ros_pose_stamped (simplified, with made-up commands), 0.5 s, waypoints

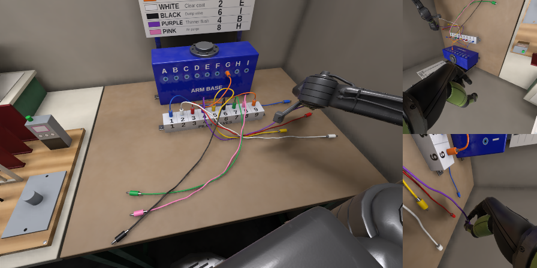R 358 -573 109, -17 -68 -71, 97 -25 2, 0, tips 15 38 124, 15 61 125, 7 45 63, -10 43 56, -22 41 51. L 634 165 482, 81 2 -59, 38 75 54, 14, tips 15 -26 124, 15 -68 125, 6 -43 74, -10 -41 66, -22 -40 59. Base. Head -26 49. Camera 92 -36 505, 59 -29 -75, -44 -90 0
right_pose: {position: {x: 0.3579, y: -0.5728, z: 0.1089}, orientation: {x: 0.735, y: 0.562, z: -0.296, w: 0.238}}
right_gripper: {position: 0.0000}
right_thumb: {thumb_x: 0.0148, thumb_y: 0.0381, thumb_z: 0.1237}
right_index: {index_x: 0.0154, index_y: 0.0614, index_z: 0.1252}
right_middle: {middle_x: 0.0069, middle_y: 0.0450, middle_z: 0.0629}
right_ring: {ring_x: -0.0101, ring_y: 0.0426, ring_z: 0.0560}
right_little: {little_x: -0.0219, little_y: 0.0414, little_z: 0.0509}
left_pose: {position: {x: 0.6342, y: 0.1655, z: 0.4821}, orientation: {x: 0.311, y: 0.836, z: 0.166, w: 0.420}}
left_gripper: {position: 0.0142}
left_thumb: {thumb_x: 0.0152, thumb_y: -0.0264, thumb_z: 0.1242}
left_index: {index_x: 0.0151, index_y: -0.0680, index_z: 0.1253}
left_middle: {middle_x: 0.0065, middle_y: -0.0433, middle_z: 0.0741}
left_ring: {ring_x: -0.0096, ring_y: -0.0407, ring_z: 0.0664}
left_little: {little_x: -0.0217, little_y: -0.0396, little_z: 0.0593}
base: {forward: 0.0000, left: 0.0000, turn_left: 0.000}
head: {pan: -0.453, tilt: 0.851}

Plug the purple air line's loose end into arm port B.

right_pose: {position: {x: 0.4048, y: -0.5053, z: 0.2016}, orientation: {x: 0.658, y: 0.656, z: -0.238, w: 0.282}}
right_thumb: {thumb_x: 0.0159, thumb_y: 0.0498, thumb_z: 0.1196}
right_index: {index_x: 0.0173, index_y: 0.0490, index_z: 0.1211}
right_middle: {middle_x: 0.0069, middle_y: 0.0451, middle_z: 0.0629}
right_ring: {ring_x: -0.0105, ring_y: 0.0423, ring_z: 0.0560}
right_little: {little_x: -0.0214, little_y: 0.0412, little_z: 0.0512}
left_pose: {position: {x: 0.6345, y: 0.1650, z: 0.4819}, orientation: {x: 0.311, y: 0.836, z: 0.166, w: 0.420}}
left_gripper: {position: 0.0141}
left_thumb: {thumb_x: 0.0152, thumb_y: -0.0265, thumb_z: 0.1242}
left_index: {index_x: 0.0153, index_y: -0.0682, index_z: 0.1253}
left_middle: {middle_x: 0.0063, middle_y: -0.0436, middle_z: 0.0738}
left_ring: {ring_x: -0.0096, ring_y: -0.0407, ring_z: 0.0665}
left_little: {little_x: -0.0215, little_y: -0.0396, little_z: 0.0593}
head: {pan: -0.451, tilt: 0.851}
